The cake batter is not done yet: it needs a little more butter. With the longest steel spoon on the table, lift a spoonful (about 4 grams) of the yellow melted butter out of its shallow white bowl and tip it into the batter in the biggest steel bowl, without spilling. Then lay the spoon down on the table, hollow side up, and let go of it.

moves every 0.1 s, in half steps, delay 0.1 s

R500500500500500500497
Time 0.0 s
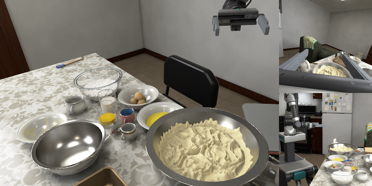C529 R573552423475507403403499525128e635472478

R498502502502498500500
R495508503504496501491
R486520509509492502500
R479532515513488503486
R467546526519482504500
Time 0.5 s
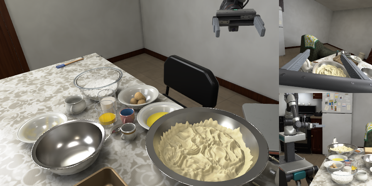C529 R571555424479511403402497521103e633474479

R460558533526476505486
R451568537530472506500
R447572540532470505485
R446574543532470507500
R446576545532470507486
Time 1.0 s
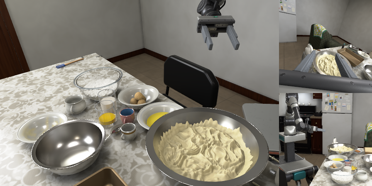C529 R561569432498531405400491499074e620483482

R446576545532470507500
R446578545534470507488
R444580545534470507500
R443586549534470507492
R439592550532470507500
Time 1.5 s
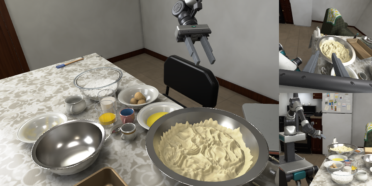C529 R549586442517553417404490473039e606498481

R438600553532470507495
R436602553532470507500
R439604550530472508497
R446594545526476507500
R455580537522482505500
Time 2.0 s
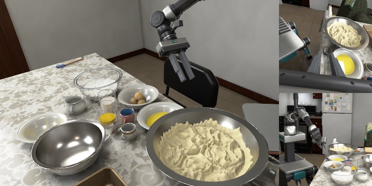C529 R536608454531571437413494451031e592521478

R465558528515486505500
R476540520511490504500
R486524511
hold
hold
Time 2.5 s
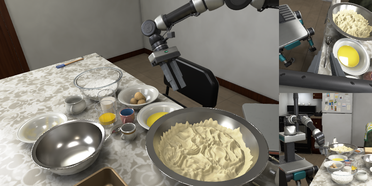C529 R531617458534576445417496444031e588534476

hold
R498500500500500500491
R498504498
R497512495500502500500
R495526489500504500500
R494540483498506502500
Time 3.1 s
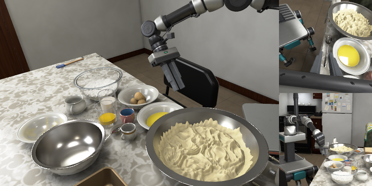C529 R531618457533577445417496445022e587535476

R497554476
R500564473498504502500
R506568472
R511566475
R512556479
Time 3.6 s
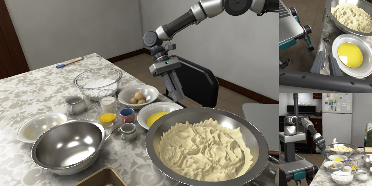C529 R531630452531576443415495447022e586540475

R510542481
R507530486
R506520490
R503512495
hold
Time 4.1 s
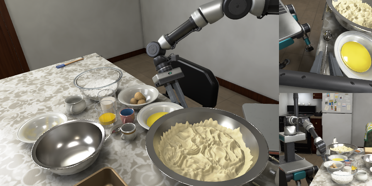C529 R533638449531576443415495447022e586541473

hold
hold
R500500502500500500478
hold
hold
R500500500
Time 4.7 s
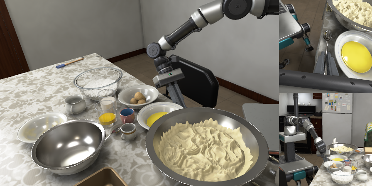C529 R533639449531576443415495447009e586541473

R498494500
R497486503502502500500
R494466510502504500500
R489444517504506499500
R484422522504510501500
R481410525508514500500
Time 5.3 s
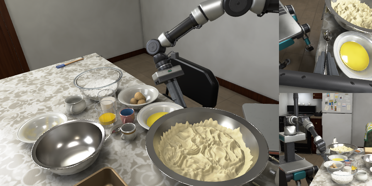C529 R531632451529577444414496449009e587535474

R478414521513522501500
R479430515518528500500
R481448508521534502500
R482460504523538501500
R482466504523540503500
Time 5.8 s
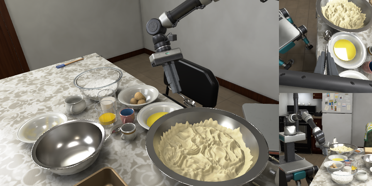C529 R527617454518584449406500466009e592517471

R482470504523540503500
R482472504523538503500
R484476503523538501500
R486482503523538501500
R488488503523540501500
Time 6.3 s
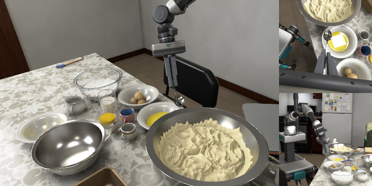C529 R523611455503592461400502496009e597503463

R489494505525540503500
R489498505525540503500
R491500504523536501500
R493502504521534502500
R495502503516528500500
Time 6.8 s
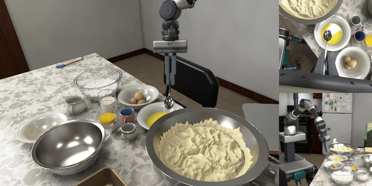C529 R521610456493597479403498525009e601497452

R496502501513520501500
R498502502508512500500e502500473
hold
R500500500
hold
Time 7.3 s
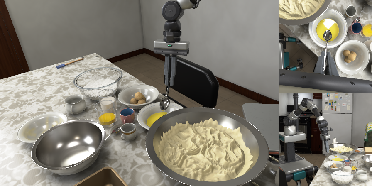C529 R520610456490599487407496537009e601496447

hold
R500530498502502498500
R499560496503502495500
R495578489499502496500
R492570481496502499500
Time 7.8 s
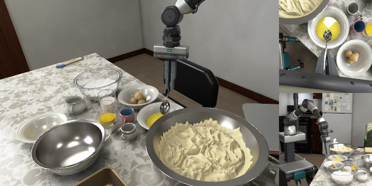C529 R520618455493599488407497537009e598501446

R485548469493500504500
R482528457489500505500
R480518455485500507500
R483514459477500509500
R486508464459500517500
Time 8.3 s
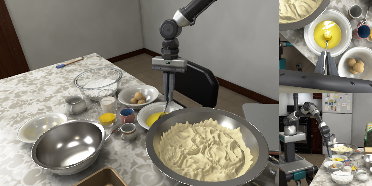C529 R516625447489597479407498538009e595506448

R489498468440500525500
R491482477433500529500
R493470485437500528500
R495456495455500520500
R499448504
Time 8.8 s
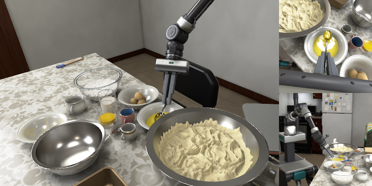C529 R515622443473577442408497539009e597507474

R502448510
R505458513
R508470517
R508476517502500500500
R507480515
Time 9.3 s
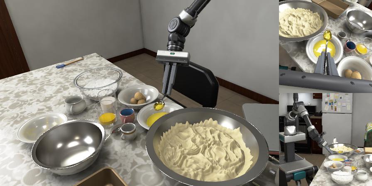C529 R516614445472575440408497539009e601502477

R508482510504500501500
R511486504
R515490493502500502500
R520494479
R525496466
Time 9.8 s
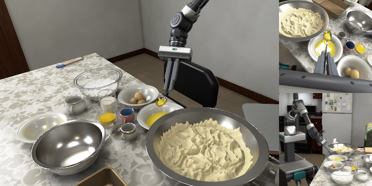C529 R518611445471576442408495539009e603498476

R534498451498500498500
R539498444
R547500436496500499500
R550500430496498499500
R552502427495498497500
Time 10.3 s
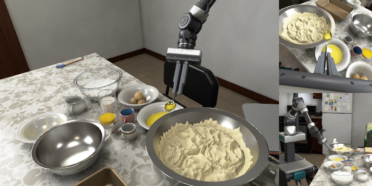C529 R527611433471575440408496539009e607492473

R552500427
R550496430503500495500
R547488434508500492500
R540480442522498487500
R530472450533494484500
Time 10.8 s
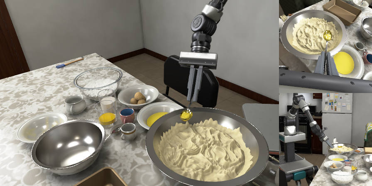C529 R537609418475578443408499539009e611486465

R513462458548488483500
R497454466558480483500
R477452472568472483500
R463450473576464483500
R454452469581458486500
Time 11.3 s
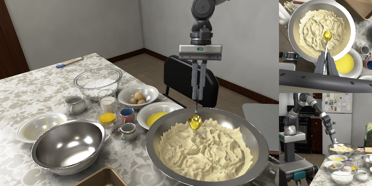C529 R537600410493597478403498522009e615484435

R450454460584452492500
R456460448584448498500
R464466438582448502500
R475472434578448509500
R486476436570450513500
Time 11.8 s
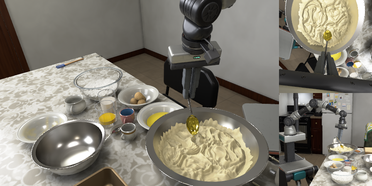C529 R528591399493593536401498484009e612504407

R497482439561454515500
R503486448551462516500
R506492460538470512500
R505494474524480509500
R503498487513488505500
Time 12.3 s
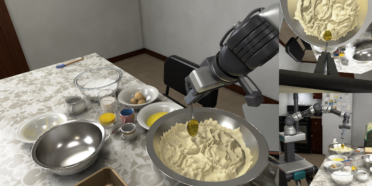C529 R528588389470573562410499457009e621513390

R501500496
hold
hold
hold
hold
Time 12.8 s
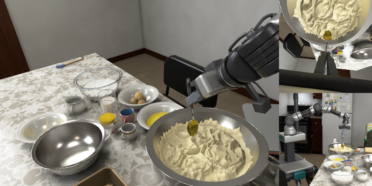C529 R528588388468571563411499455009e622513389

hold
hold
hold
hold
hold
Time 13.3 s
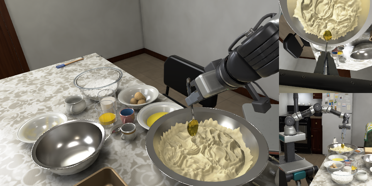C529 R528588388468571563411499455009e622513389

hold
hold
hold
hold
hold
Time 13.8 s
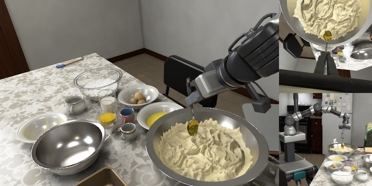C529 R528588388468571563411499455009e622513389

hold
hold
hold
hold
hold
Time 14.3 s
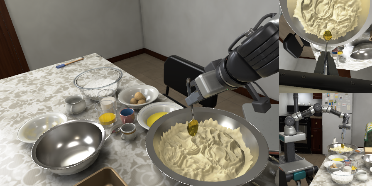C529 R528588388468571563411499455009e622513389

hold
hold
hold
hold
hold
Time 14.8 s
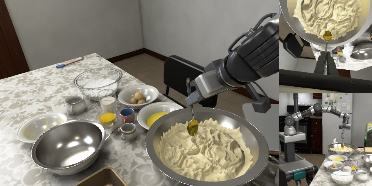C529 R528588388468571563411499455009e622513389

hold
hold
hold
hold
hold
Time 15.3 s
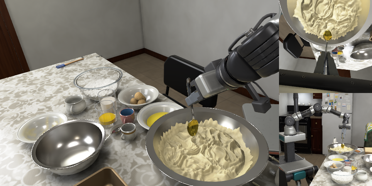C529 R528588388468571563411499455009e622513389

hold
hold
hold
hold
hold
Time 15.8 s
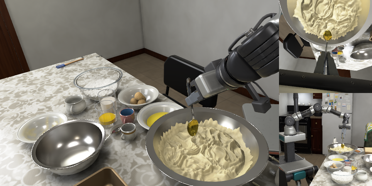C529 R528588388468571563411499455009e622513389

hold
hold
R499498504498504500500
R497496513496506499500
R493492526491510496500
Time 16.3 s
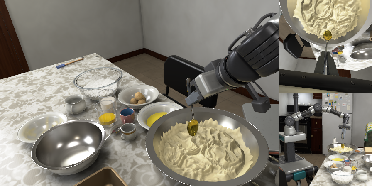C529 R528588389469572562410499457009e621513390

R490488539485514495500
R485484554478520493500
R482480567474524491500
R480480576469526490500
R481480580467528491500
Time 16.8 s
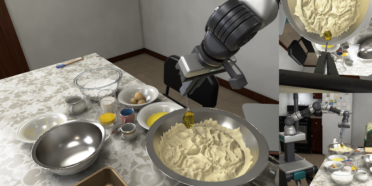C529 R525585401482582554405498470009e615507400

R484490583466528493500
R486498587466530495500
R489510590467530497500
R490516592467530499500
R490522594466528501500
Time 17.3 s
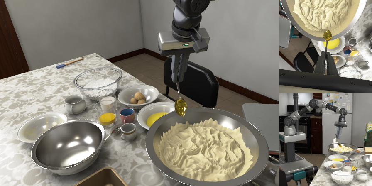C529 R522585420495594534400497493009e609499417

R492522594466528501500
R492524594466530501500
R492524592466530501500
R491536590466530503500
R494548585468530505500
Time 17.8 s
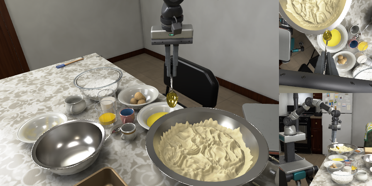C529 R520591440498600509401497516009e605494435

R498568576471528506500
R500578566473526506500
R503576553477522507500
R503566542483518506500
R502546528489512505500
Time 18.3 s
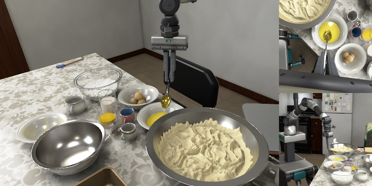C529 R520606454494599490406497535009e602495448

R500530518492508502500
R500516508
hold
hold
R500500502
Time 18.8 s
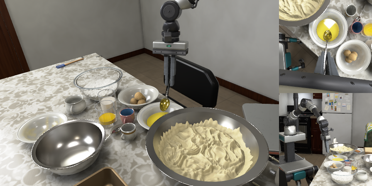C529 R520610456493599487407498538009e601497451

hold
hold
hold
R500530500502498502500
R500560498
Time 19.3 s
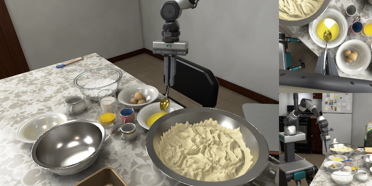C529 R520611456492599487407498538009e601497451

R498576490500498502500
R492568483497500503500
R487546468493500504500
R482530457489500505500
R479518453485500507500
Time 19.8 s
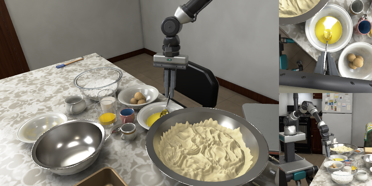C529 R518624451491598484407497537009e596504451

R483514459479500509500
R486508462459500517500
R487496468440500525500
R489482478431500530500
R491470486435500529500
